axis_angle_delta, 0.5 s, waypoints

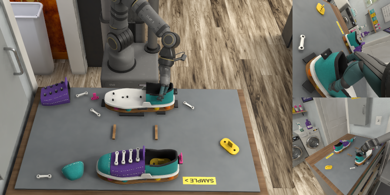R 392 188 953, -1 -25 -97, 100 -1 -1, 68, tips 12 0 104, 16 81 107, 3 80 105. Base. Camera 1359 125 1997, -67 0 -75, -1 100 1

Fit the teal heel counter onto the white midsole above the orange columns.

position: 0.0 0.0 0.4; rotation: -0.28 -0.26 0.92 0.1; gripper: 8.1; thumb: 0.1 -1.0 -0.1; index: 0.1 1.6 -0.8; middle: 0.1 1.0 0.0
base: 0.0 0.0 0.0
